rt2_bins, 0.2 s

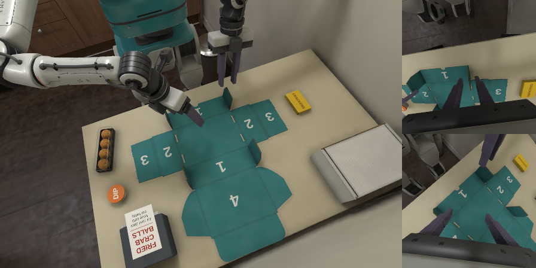R 454 6 900, -1 33 -94, 79 58 19, 100. L 368 182 897, 26 -12 -96, 0 99 -13, 36. Camera 806 -36 1471, -43 10 -90, 33 94 -5

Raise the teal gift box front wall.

0 142 143 125 127 145 78 55 128 128 128 128 128 128 183
